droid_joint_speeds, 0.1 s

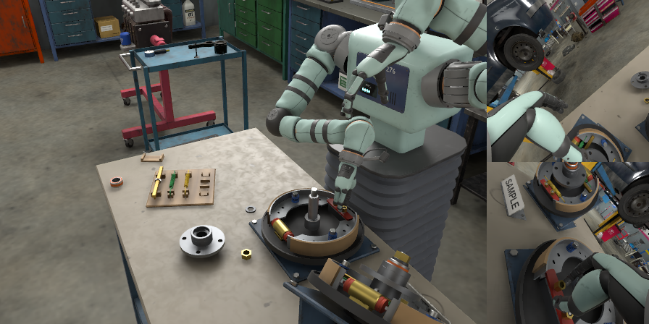R joints 54 7 -75 113 57 -123 118, 300 116 88, 0 0 -100, 92 39 0, 11, tips 13 23 104, 13 56 105, 5 36 62. L joints 100 87 -55 110 127 -110 83, 444 282 479, 0 0 -100, -100 0 0, 81, tips 13 10 103, 18 -89 104, 3 -90 105. Torso joints 316. Base. Camera 1031 804 814, -45 -73 -51, -84 54 -3

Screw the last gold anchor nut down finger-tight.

[0.14, -0.06, 0.08, -0.29, -0.05, 0.29, -0.23, 0.86, 0.000, 0.000, 0.000, 0.000, 0.000, 0.000, 0.000, 0.000, 0.000, -0.02, 0.02, 0.01, -0.01, -0.01, 0.02, -0.04, 0.00, 0.000, 0.000, 0.000, 0.000, 0.000, 0.000, 0.000, 0.000, 0.000, 0.000, 0.000, 0.000, 0.00]
